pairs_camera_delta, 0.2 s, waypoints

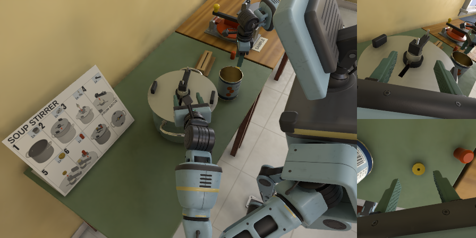R 289 -286 1242, 0 60 80, 5 -80 60, 60. L 29 -72 885, -14 -61 78, 99 -12 9, 68. Base. Camera 906, 0 -59 -80

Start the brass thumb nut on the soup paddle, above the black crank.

R: position x=+0 y=+2 z=+3 rotation rx=+0.0 ry=+0.0 rz=+0.1 | L: position x=+0 y=+0 z=+0 | base forward=+0 left=+0 turn_left=+0.0
